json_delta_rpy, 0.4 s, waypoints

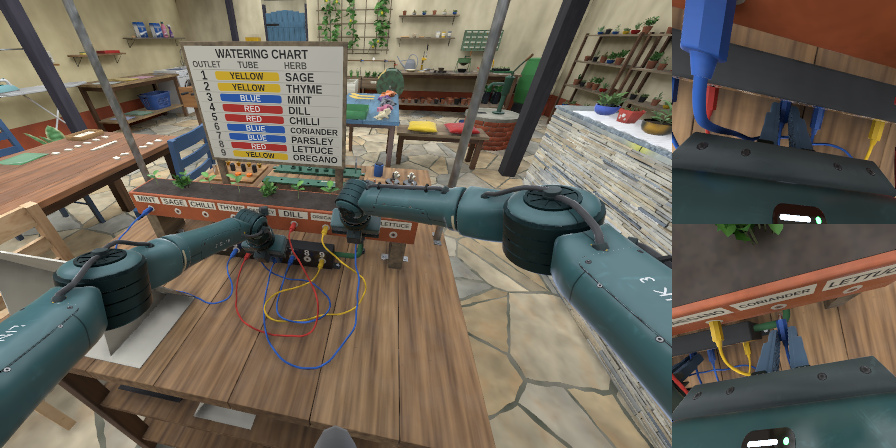R 666 -57 141, 49 -10 -87, -19 -98 1, 13. L 701 179 39, 43 -8 -90, -19 -98 0, 13. Base. Head 0 35. Camera 117 0 578, 82 0 -58, 0 -100 0

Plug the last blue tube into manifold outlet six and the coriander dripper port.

{"right": {"position": {"x": 10.0, "y": -2.0, "z": 0.0}, "grip": 0.00}, "left": {"position": {"x": -0.1, "y": 0.1, "z": 0.0}, "rotation": {"roll": 0.1, "pitch": 0.1, "yaw": 0.0}, "grip": 0.23}, "base": {"forward": 0.1, "left": 0.0, "turn_left": 0.0}}
